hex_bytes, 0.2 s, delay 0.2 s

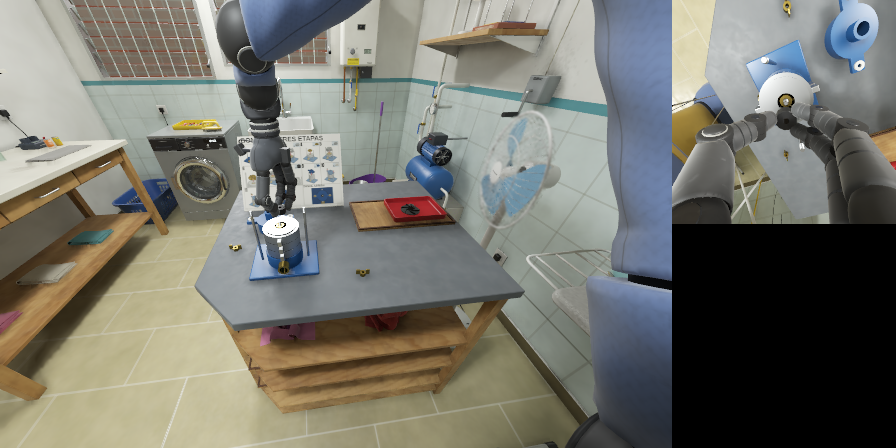R -150 303 503, 0 100 -1, 32 0 95, 17, tips 0 -21 176, 15 19 178, -15 19 178. Base. Head -12 36. Camera 507, 0 58 81, 100 0 0

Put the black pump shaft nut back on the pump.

80880583B800800800FBD800800800800800800800800800800800800800800
